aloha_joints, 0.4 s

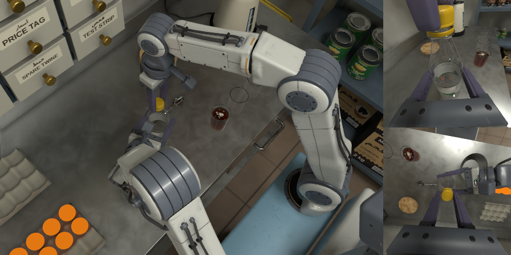R joints -17 21 84 0 75 14, 703 -54 1139, -1 0 -100, -6 100 0, 30. L joints -9 33 126 112 55 21, 710 -71 1022, 36 -83 -43, -92 -40 0, 61. Torso joints 731. Camera 365 294 1929, 26 -39 -88, -74 -67 8
[-0.157, 0.582, 2.198, 1.950, 0.964, 0.371, 0.76, -0.300, 0.374, 1.459, 0.002, 1.314, 0.243, 0.38, 0.731]

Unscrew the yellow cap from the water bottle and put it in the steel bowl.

[-0.156, 0.583, 2.198, 1.949, 0.966, 0.370, 0.64, -0.302, 0.368, 1.465, -0.002, 1.307, -0.743, 0.26, 0.731]
